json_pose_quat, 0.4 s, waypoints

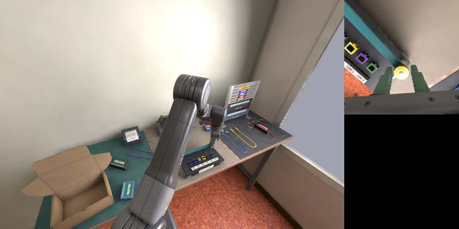R 379 -521 81, 0 1 -100, 82 -58 0, 35. Base. Camera -88 -38 731, 75 -33 -57, -40 -92 0
{"arm": {"position": [0.379, -0.521, 0.081], "rotation": [0.003, -0.888, -0.459, -0.002], "gripper": 0.035}, "base": [0.000, 0.000, 0.000]}

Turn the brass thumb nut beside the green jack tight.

{"arm": {"position": [0.381, -0.507, 0.126], "rotation": [0.003, -0.889, -0.457, -0.002]}}
